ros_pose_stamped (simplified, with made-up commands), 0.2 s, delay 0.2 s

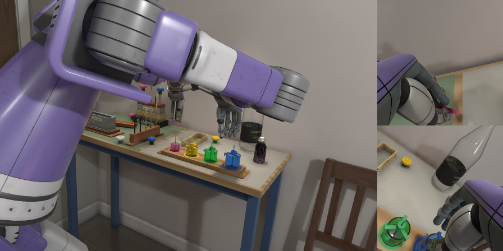R 507 153 133, 0 0 -100, 88 48 0, 23, tips 15 28 125, 21 66 126, 4 66 125, -13 66 122. L 524 538 83, 0 1 -100, -53 -85 -1, 7, tips 15 -35 124, 22 -55 126, 4 -58 125, -13 -50 122. Base. Camera -51 -615 418, 46 84 -27, 88 -46 7
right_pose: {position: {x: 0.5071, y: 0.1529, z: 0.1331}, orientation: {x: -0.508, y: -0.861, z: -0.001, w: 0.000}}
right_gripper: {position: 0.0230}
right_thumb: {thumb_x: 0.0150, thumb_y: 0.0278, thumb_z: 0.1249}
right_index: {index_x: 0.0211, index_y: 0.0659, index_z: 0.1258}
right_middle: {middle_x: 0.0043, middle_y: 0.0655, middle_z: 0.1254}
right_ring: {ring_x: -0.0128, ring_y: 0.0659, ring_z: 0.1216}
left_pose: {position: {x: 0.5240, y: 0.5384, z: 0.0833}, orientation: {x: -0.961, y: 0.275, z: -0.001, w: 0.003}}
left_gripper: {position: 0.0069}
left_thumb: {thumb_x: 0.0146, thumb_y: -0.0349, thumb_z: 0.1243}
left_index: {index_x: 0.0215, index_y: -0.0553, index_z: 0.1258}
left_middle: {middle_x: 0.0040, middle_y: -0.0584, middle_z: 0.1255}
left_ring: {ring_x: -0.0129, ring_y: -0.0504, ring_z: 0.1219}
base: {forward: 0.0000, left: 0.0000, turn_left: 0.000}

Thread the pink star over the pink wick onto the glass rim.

right_pose: {position: {x: 0.5376, y: 0.0649, z: 0.1511}, orientation: {x: -0.519, y: -0.855, z: -0.002, w: -0.001}}
right_gripper: {position: 0.0231}
right_thumb: {thumb_x: 0.0151, thumb_y: 0.0275, thumb_z: 0.1249}
right_index: {index_x: 0.0211, index_y: 0.0660, index_z: 0.1258}
right_middle: {middle_x: 0.0043, middle_y: 0.0661, middle_z: 0.1254}
right_ring: {ring_x: -0.0128, ring_y: 0.0660, ring_z: 0.1216}
left_pose: {position: {x: 0.4766, y: 0.4444, z: 0.0998}, orientation: {x: -0.928, y: 0.372, z: -0.001, w: -0.002}}
left_gripper: {position: 0.0000}
left_thumb: {thumb_x: 0.0151, thumb_y: -0.0396, thumb_z: 0.1230}
left_index: {index_x: 0.0212, index_y: -0.0517, index_z: 0.1247}
left_middle: {middle_x: 0.0041, middle_y: -0.0573, middle_z: 0.1248}
left_ring: {ring_x: -0.0129, ring_y: -0.0503, ring_z: 0.1219}
